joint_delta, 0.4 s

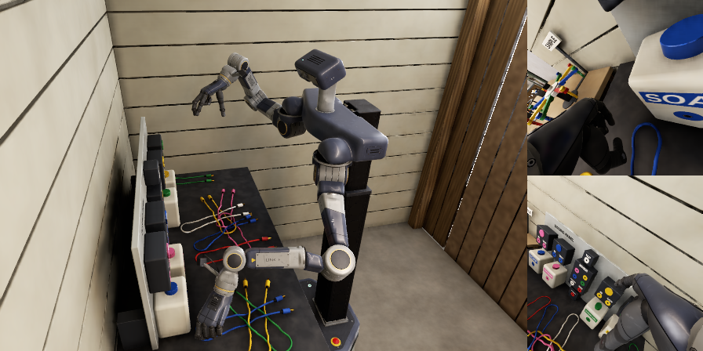R joints 70 98 -36 104 100 -90 29, 425 -228 473, 16 23 -96, 94 27 22, 96, tips 15 -12 123, 24 105 124, 6 106 125, -10 40 67, -21 39 59. L joints 71 58 -84 83 26 -72 61, 528 460 54, 0 0 -100, -69 -73 0, 13, tips 18 -27 107, 17 -67 108, 6 -43 75, -10 -40 66, -21 -39 60. Torso joints 605. Base. Camera 567 1184 1014, -22 -83 -51, -97 24 2

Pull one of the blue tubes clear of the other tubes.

Rt500500500i500500500m500500500r500500500l500500500 L423474511426452497575499t500499500i500501500m500499500r499500500l500500500 B500500500
